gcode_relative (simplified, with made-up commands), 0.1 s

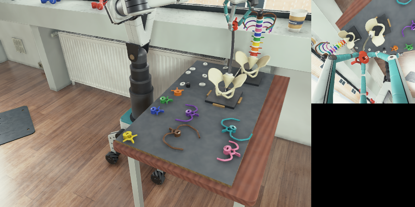R 566 -83 1134, -13 50 -86, -87 -47 -14, 31, tips 0 -21 199, 18 11 199, -20 12 199. Base. Camera 816 -1170 1451, -43 71 -55, 87 50 -4

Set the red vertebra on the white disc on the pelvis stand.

G91 G1 X-0.1 Y3.3 Z-5.5 A-1.0 B0.1 C0.0 S16.2
